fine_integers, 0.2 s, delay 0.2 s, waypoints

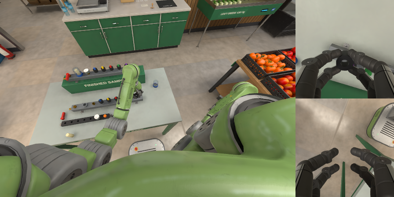R 268 -531 970, 0 0 -100, -42 91 0, 22, tips 18 -19 146, 18 19 147, -18 19 146, -18 -19 146. L 487 7 978, 0 0 -100, -35 94 0, 10, tips 19 13 146, 18 -13 146, -18 -14 146, -18 15 146. Base. Head -10 62. Camera 96 -14 1635, 46 -8 -88, -18 -98 0
26840,-53084,97013,6828,-30613,7,2237,1843,-1908,14632,1842,1928,14655,-1842,1928,14644,-1842,-1931,14644,48684,663,97829,5523,-30899,33,1037,1895,1288,14601,1842,-1349,14608,-1842,-1428,14593,-1842,1459,14633,0,0,0,-1793,10795

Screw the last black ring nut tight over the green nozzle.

26805,-53106,97009,6695,-30668,-1,2211,1842,-1916,14631,1842,1876,14652,-1842,1863,14613,-1842,-1802,14587,52042,8518,97802,18509,-25374,-64,42,1856,1215,14611,1842,-1052,14512,-1842,-1249,14595,-1842,1168,14536,-31,-12,-3,-1808,10784
